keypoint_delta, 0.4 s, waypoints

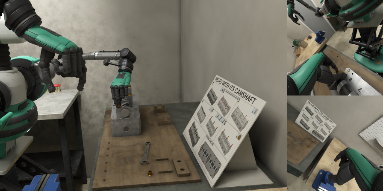R -179 126 588, 0 100 0, 100 0 7, 30, tips 15 16 125, 15 78 126, 6 44 74, -10 40 66, -22 39 59. L -125 327 1114, -2 100 -4, 31 5 95, 3, tips 16 -33 125, 16 -57 126, 7 -45 63, -10 -43 56, -22 -41 51. Base. Camera 1341, -1 26 97, 100 5 0

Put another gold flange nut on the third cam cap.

R499500501495500499504500499t500500500m500500500r500500500l500500500 L493499500489500503534500501t501504500i500496500m500500500r500500500l500500500 B500500500
